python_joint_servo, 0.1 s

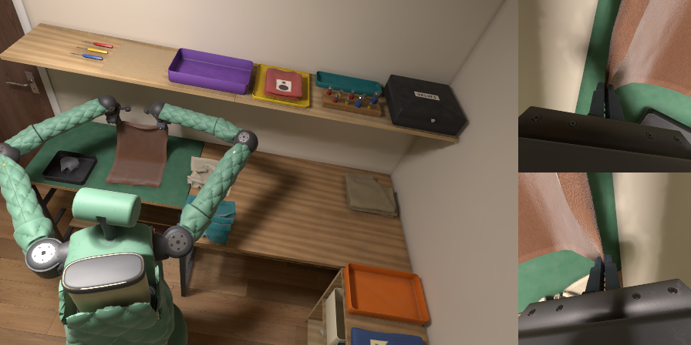R joints 124 44 -117 104 87 -74 -16, 849 -240 230, 43 -11 -89, 86 -24 45, 4. L joints 101 27 -86 89 80 -81 -42, 916 10 231, 43 -11 -90, -86 23 -44, 4. Torso joints 478. Base. Camera -694 -215 1547, 63 -27 -73, -24 -96 15
right.servo_j([2.172, 0.763, -2.034, 1.817, 1.519, -1.291, -0.282])
right.gripper.move(0.004)
left.servo_j([1.761, 0.477, -1.507, 1.558, 1.390, -1.406, -0.735])
left.gripper.move(0.004)
torso.move(0.478)
base.move(0.000, 0.000, 0.000)

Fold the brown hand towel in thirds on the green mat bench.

right.servo_j([2.225, 0.778, -2.027, 1.882, 1.513, -1.319, -0.240])
right.gripper.move(0.001)
left.servo_j([1.798, 0.520, -1.499, 1.645, 1.385, -1.411, -0.688])
left.gripper.move(0.002)
